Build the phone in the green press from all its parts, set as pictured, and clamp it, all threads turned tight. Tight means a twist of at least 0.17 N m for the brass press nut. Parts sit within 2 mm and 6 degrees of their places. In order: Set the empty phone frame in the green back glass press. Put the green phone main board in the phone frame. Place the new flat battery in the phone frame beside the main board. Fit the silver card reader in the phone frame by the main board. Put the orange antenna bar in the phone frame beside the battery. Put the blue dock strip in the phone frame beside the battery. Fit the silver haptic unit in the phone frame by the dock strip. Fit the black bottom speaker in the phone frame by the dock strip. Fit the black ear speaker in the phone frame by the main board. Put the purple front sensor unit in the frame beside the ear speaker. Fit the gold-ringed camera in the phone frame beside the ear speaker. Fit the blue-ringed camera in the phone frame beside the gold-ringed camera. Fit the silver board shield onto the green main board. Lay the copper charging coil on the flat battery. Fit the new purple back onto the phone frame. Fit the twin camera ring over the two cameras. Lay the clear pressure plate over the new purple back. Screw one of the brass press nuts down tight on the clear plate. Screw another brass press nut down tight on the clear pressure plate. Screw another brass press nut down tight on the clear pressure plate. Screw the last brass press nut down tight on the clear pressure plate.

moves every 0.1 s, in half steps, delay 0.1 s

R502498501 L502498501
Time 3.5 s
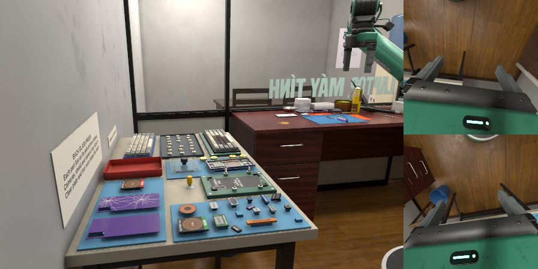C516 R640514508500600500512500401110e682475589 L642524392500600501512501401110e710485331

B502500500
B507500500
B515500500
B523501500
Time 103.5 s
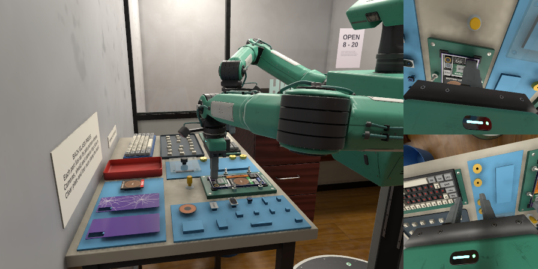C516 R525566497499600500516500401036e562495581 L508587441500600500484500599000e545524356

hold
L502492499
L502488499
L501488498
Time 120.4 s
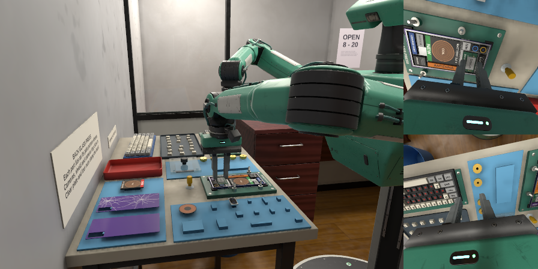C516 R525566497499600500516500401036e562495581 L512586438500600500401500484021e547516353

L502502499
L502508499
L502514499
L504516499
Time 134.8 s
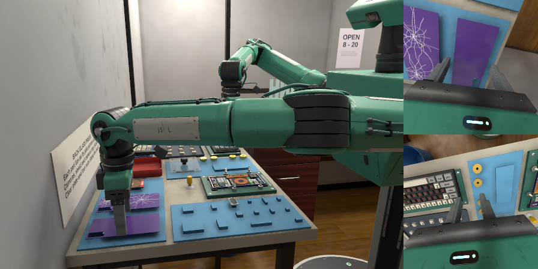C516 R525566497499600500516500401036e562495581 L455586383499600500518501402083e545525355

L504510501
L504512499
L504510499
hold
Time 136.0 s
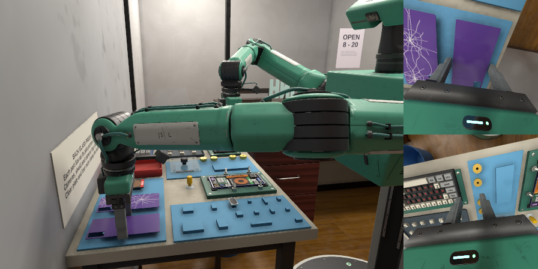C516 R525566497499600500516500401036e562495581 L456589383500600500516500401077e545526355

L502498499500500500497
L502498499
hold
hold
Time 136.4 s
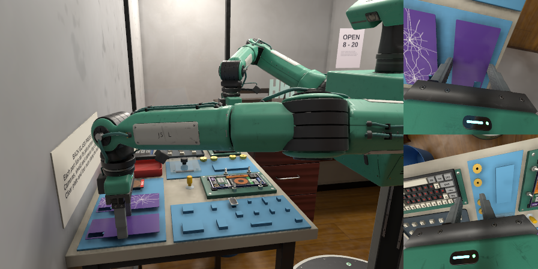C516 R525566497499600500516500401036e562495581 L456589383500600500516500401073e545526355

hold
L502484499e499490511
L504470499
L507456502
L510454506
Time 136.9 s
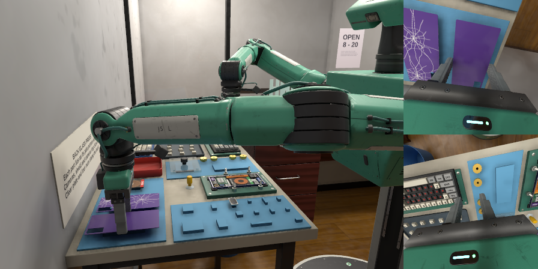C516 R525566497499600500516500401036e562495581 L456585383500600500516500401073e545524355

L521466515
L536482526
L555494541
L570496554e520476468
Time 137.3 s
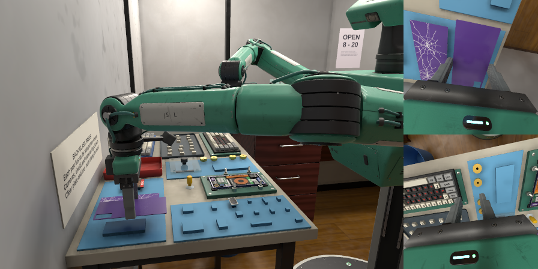C516 R525566497499600500516500401036e562495581 L461580387500600500516500401073e547519352

L581498561e521474470
L584498567e517480477
L587498570e514482484
L587498570e511484489
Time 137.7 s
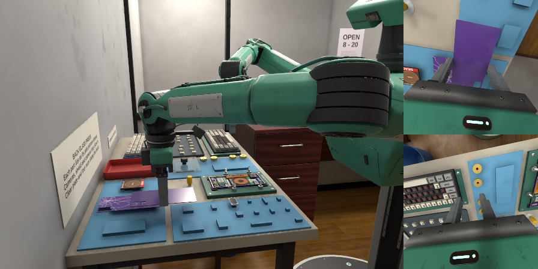C516 R525566497499600500516500401036e562495581 L478580401499600500516500401073e551514345

L587498570e507482496
L588498572e505480503
L589498571
L588498572
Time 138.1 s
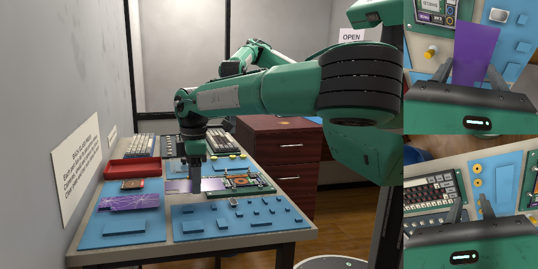C516 R525566497499600500516500401036e562495581 L496580415499600500516500401073e554509344

L587498570502502499500
L586498568e494484522
L579498562e493482527
L568500554e491488527
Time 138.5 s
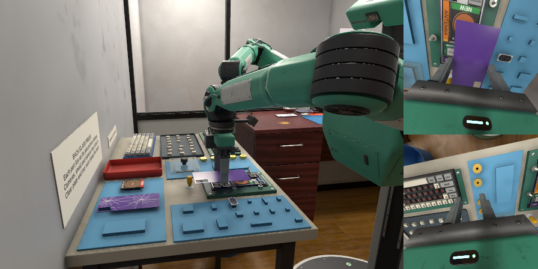C516 R525566497499600500516500401036e562495581 L514580429499600500515500401073e553506346

L553502542e492494523
L536506528
L520516513
L509526504
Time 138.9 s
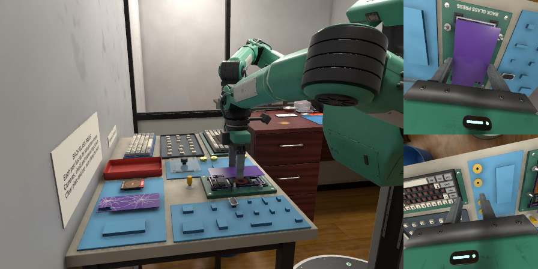C516 R525566497499600500516500401036e562495581 L524581437499600500515500401073e552503351

L504528499
L502524499
hold
L501502498
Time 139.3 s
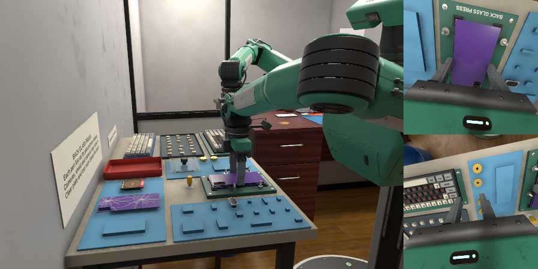C516 R525566497499600500516500401036e562495581 L524587438500600500515501401073e551506352

hold
hold
L502500499
hold
L502500499
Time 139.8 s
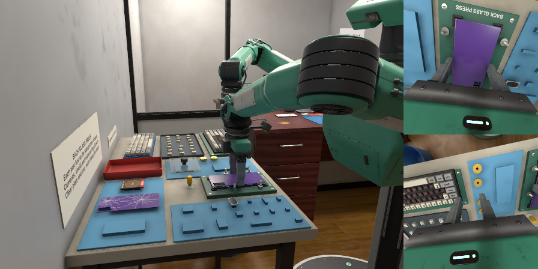C516 R525566497499600500516500401036e562495581 L524587438500600501515501401073e550506352

L501500498
hold
L501500498500500500504
hold
L502498499
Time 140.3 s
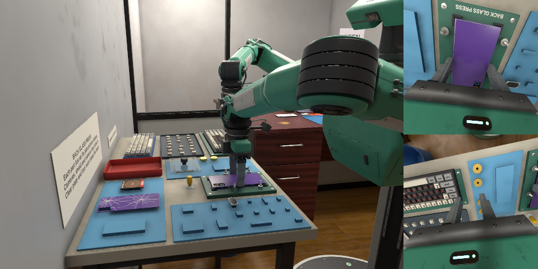C516 R525566497499600500516500401036e562495581 L524587438500600500515500401076e550507352

L502492499
L504486499
L504488499
hold
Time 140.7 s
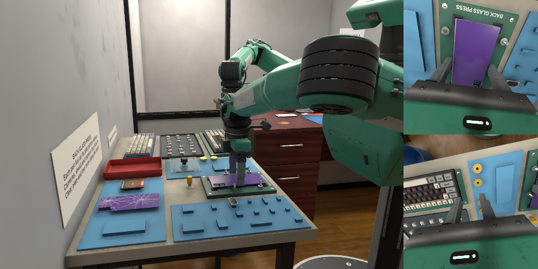C516 R525566497499600500516500401036e562495581 L524586438500600500515500401077e551506352

hold
L499500498500498500460
L501500498500498500460
L501500498500500500460
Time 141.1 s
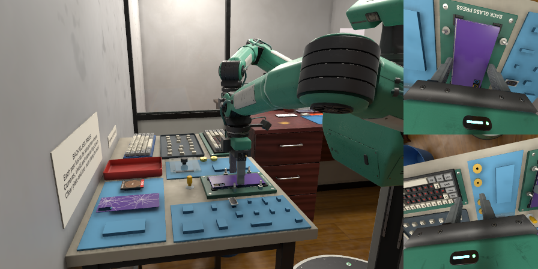C516 R525566497499600500516500401036e562495581 L524586438500600500516500401062e551506352

L501500498501500502460
L501500498501500502467
hold
L502500499
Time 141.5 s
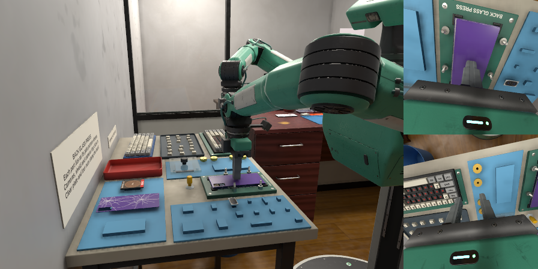C516 R525566497499600500516500401036e562495581 L524586437499600500516501401000e551506352

L502504499
L502506499
L501504498
L499502498
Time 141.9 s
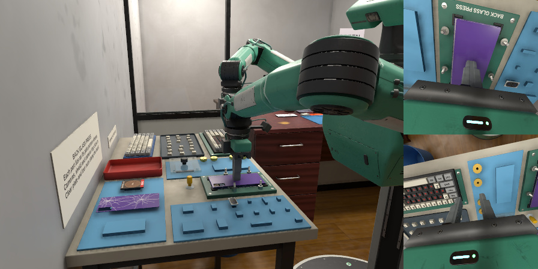C516 R525566497499600500516500401036e562495581 L524587438499600500516501401000e550507352

L498500499
hold
L498502499
L499500498500500500500
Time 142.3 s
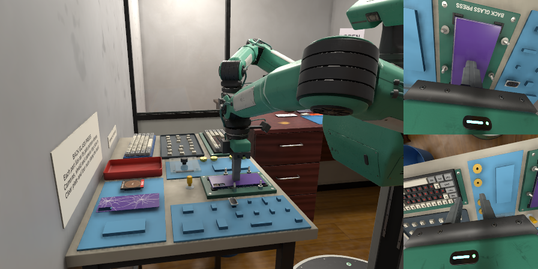C516 R525566497499600500516500401036e562495581 L524587438499600500516501401000e550507352

hold
L499496498
L499490498500500500540
L502488499500500500540
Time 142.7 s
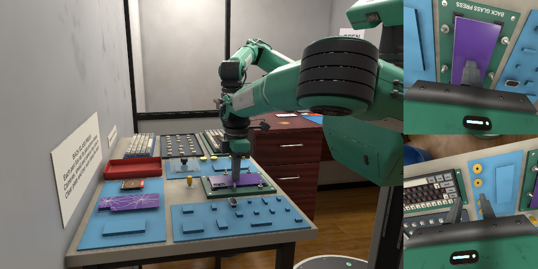C516 R525567497499600500516500401036e562495581 L523587437500600500516500401000e550507352

L502488499501500502540
L502492499501500502540
L502494499500500500540
L504494499500500500521
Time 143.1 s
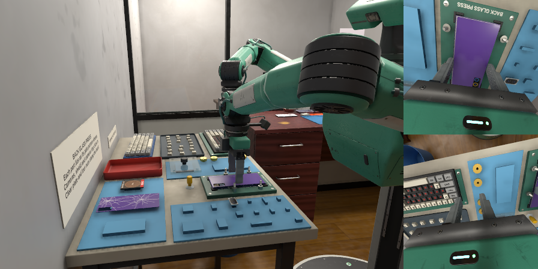C516 R525566497499600500516500401036e562495581 L523585438499600500516500401079e551506352

hold
hold
hold
L502490499e502492501
L501482498
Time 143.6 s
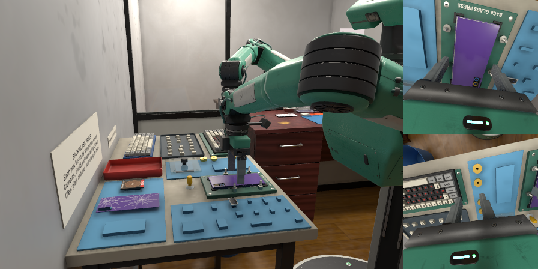C516 R525566497499600500516500401036e562495581 L523584438499600500516500401090e551506352

L501478487
L499478473
L496486453
L494494439500500500460
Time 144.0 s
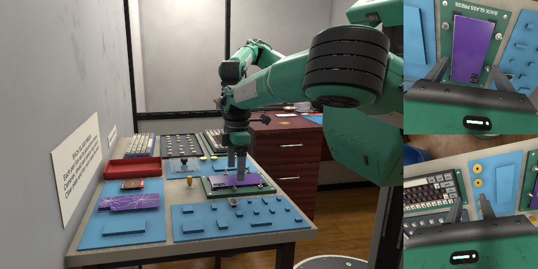C516 R525566497499600500516500401036e562495581 L523581435499600500516500401090e553503350

L492498430500500500460
L491498428500500500460e530504449
L493498427500500500479e530504451
L494500431e529506455
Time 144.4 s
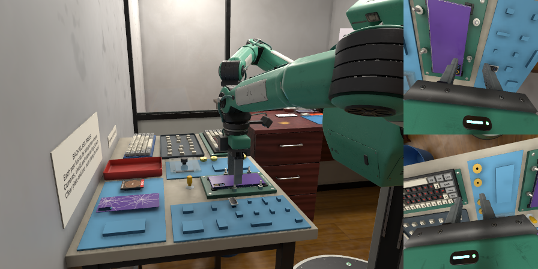C516 R525566497499600500516500401036e562495581 L521580422499600501516501401044e558505339

L495502441
L496506453
L497516472
L501526487
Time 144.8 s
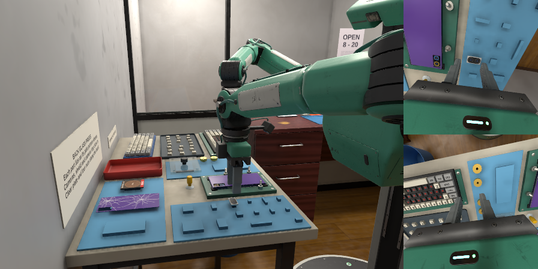C516 R525566497499600500516500401036e562495581 L519580409499600501516501401041e564506330

L501524498
L502518499
hold
L502502501
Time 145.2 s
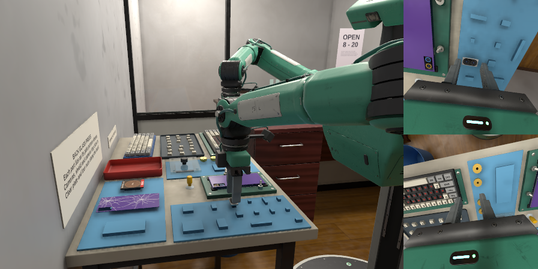C516 R525566497499600500516500401036e562495581 L518585408499600500516501401041e563509329

hold
hold
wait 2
L502508499
L502518499
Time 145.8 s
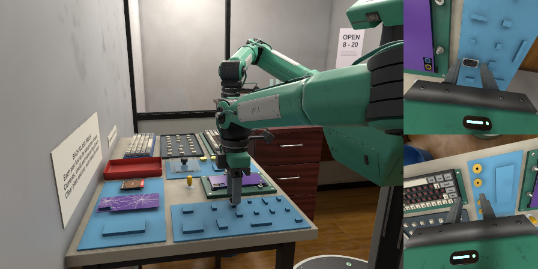C516 R525566497499600500516500401036e562495581 L519586408499600500516501401041e563509329

L502514499
hold
L502498499
L502498499500500500497
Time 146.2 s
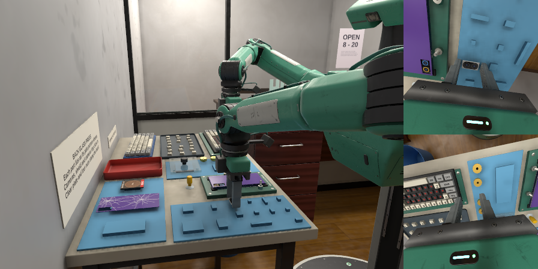C516 R525566497499600500516500401036e562495581 L519589408499600500516500401041e563510329

hold
L502498499500500500497
hold
L502498499500500500497
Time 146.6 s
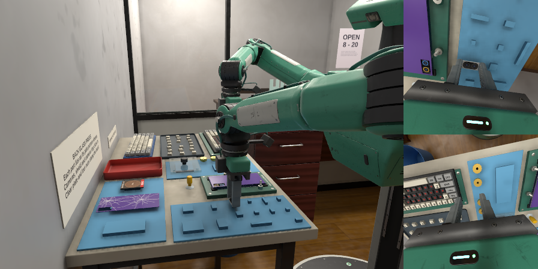C516 R525566497499600500516500401036e562495581 L519589408500600500516500401035e563510329

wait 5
L502486499
L502472499
L501458502500508500500e505480503
L498456509500524500500e500480508
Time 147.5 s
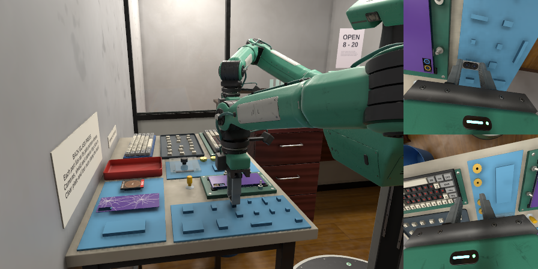C516 R525566497499600500516500401036e562495581 L519586408500600500516500401034e563509329

L492468525500554500500e488492518
L488484539500584500500e475506530
L483494546500600500500
L480496551500604500500
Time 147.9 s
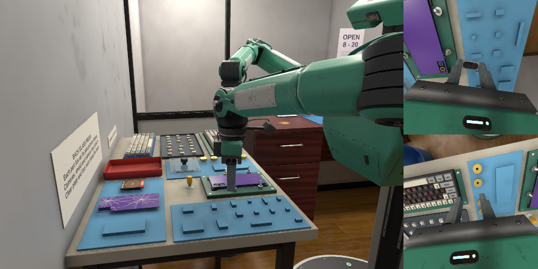C516 R525566497499600500516500401036e562495581 L517580413500600501479500402034e561507333

L480498551500604500500e464522543
L482500550501604502500e468518542
L485502545501600502500e471518539
L487504537501588502500e476518533
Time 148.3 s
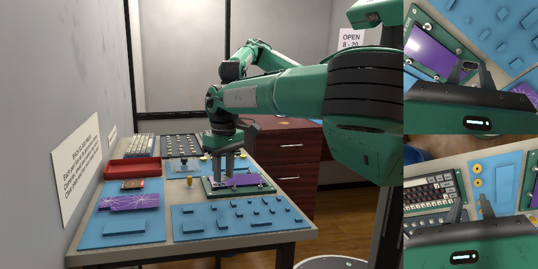C516 R525566497499600500516500401036e562495581 L513579423500600500418500443034e554511341

L492516523500558500500
L498526509500528500500
L502528501
L501522498
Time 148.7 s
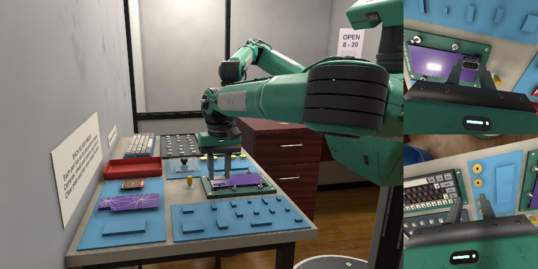C516 R525566497499600500516500401036e562495581 L511583429500600500401500484034e551515346

L501510498
hold
hold
L502500499
L502502499
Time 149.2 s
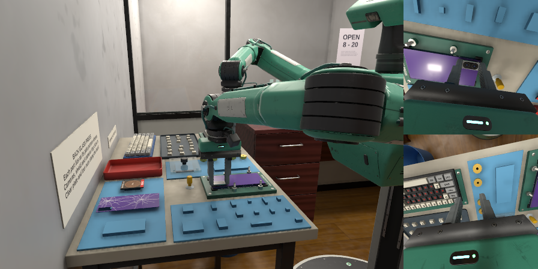C516 R525566497499600500516500401036e562495581 L511586429500600500401500485034e550516346

hold
L501502498
hold
L501500498500500500504
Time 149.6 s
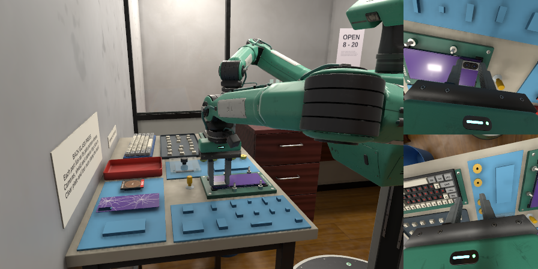C516 R525566497499600500516500401036e562495581 L511586429500600500401500485035e550517346

hold
L501498498
L502490499
L504486499
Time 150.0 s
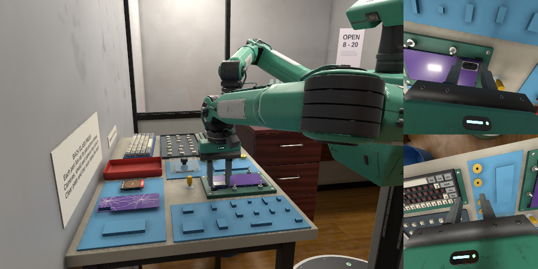C516 R525566497499600500516500401036e562495581 L511587429500600500401500485039e550517346

L504488499
hold
hold
hold
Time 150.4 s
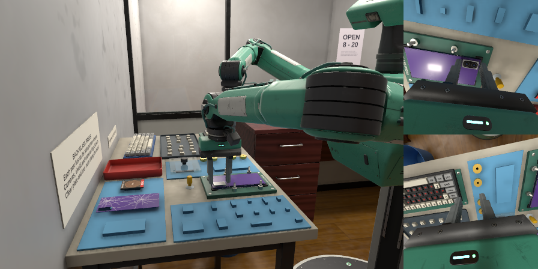C516 R525566497499600500516500401036e562495581 L511585429500600500401500485039e550516346

L502500499501500502461
hold
hold
hold
L502500499
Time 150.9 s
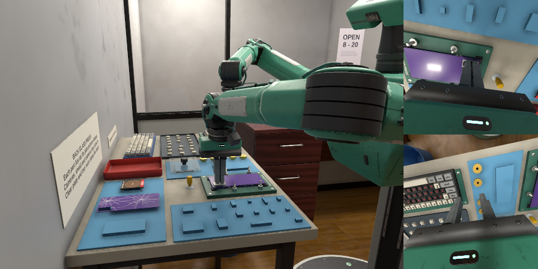C516 R525566497499600500516500401036e562495581 L511585429499600501401499485000e551516345

hold
L502506499
L502514499
L502518499
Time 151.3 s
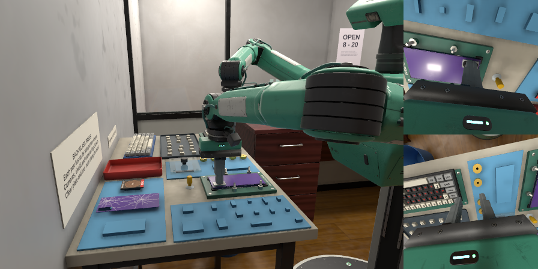C516 R525566497499600500516500401036e562495581 L511586429499600501401499485000e550516346

L501520498
L501526498
L501528498499500498500
L501530498
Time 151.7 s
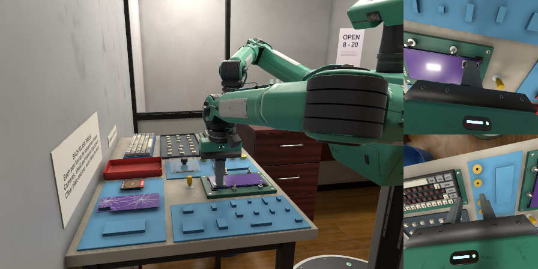C516 R525566497499600500516500401036e561495581 L511586429498600501401499484000e550517345

hold
hold
L501536498
L501540498
L501544498
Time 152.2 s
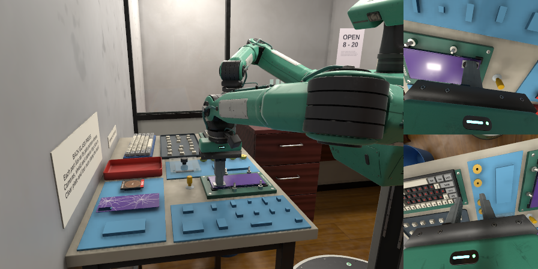C516 R525566497499600500516500401036e561495580 L511586429499600502401499485000e550518345

L501548498
hold
hold
L501530498e494504510
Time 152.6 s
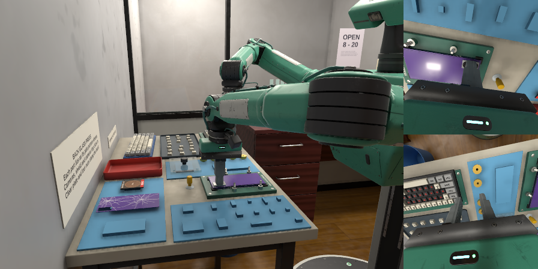C516 R525566497499600500516500401036e561495580 L511586429498600502401499485000e550518345

L501514498
L502502499
L502492499498500501527
L502486499
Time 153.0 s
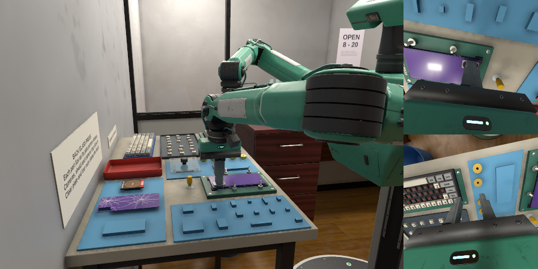C516 R525567497499600500516500401036e561495580 L511586429500600501401500485000e550517346

L504484499
hold
hold
hold
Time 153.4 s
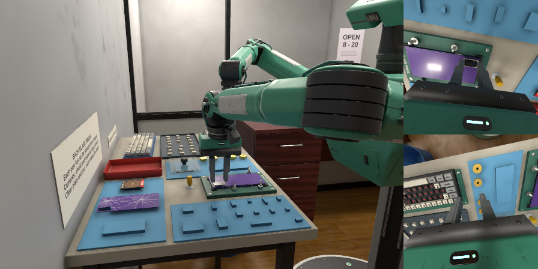C516 R525566497499600500516500401036e562495581 L511584429499600501401499485027e551516346

L502490499
L502482499
L502480499504500499500
L502484499505502497514
L501498498
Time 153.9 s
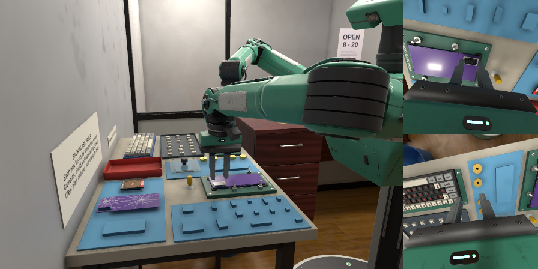C516 R525566497499600500516500401036e562495581 L511581429499600502401500485027e551515345

L502512499
L502518499502500499500
L502516499
hold
